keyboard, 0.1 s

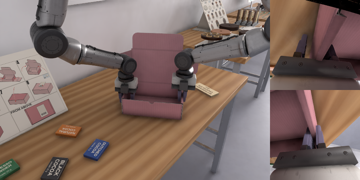R 195 484 784, -1 100 -3, 98 0 -19, 9. L -44 523 836, 0 100 0, 98 0 -18, 40. Base. Camera 1351, -1 49 87, 100 1 0

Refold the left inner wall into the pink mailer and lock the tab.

R> x9
